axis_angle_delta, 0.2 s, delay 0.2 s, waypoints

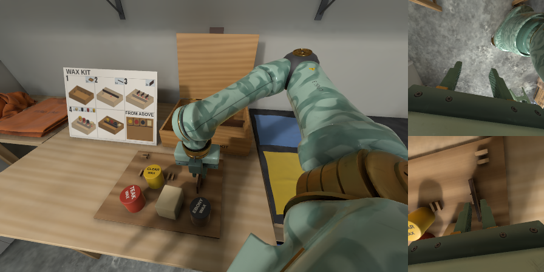R 388 -243 61, 6 -9 -99, -80 -59 1, 19. L 378 240 238, -1 0 -100, -94 -34 1, 54. Base. Head -46 40. Camera 191 -61 437, 53 -55 -64, -72 -70 0

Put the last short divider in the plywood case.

right position: 0.2 -0.3 -2.0; rotation: -0.57 -0.82 0.03 0.6
left position: 0.0 -0.1 0.0; rotation: 0.46 -0.44 0.77 0.4
base: 0.0 0.0 0.0
head: -0.1 0.2
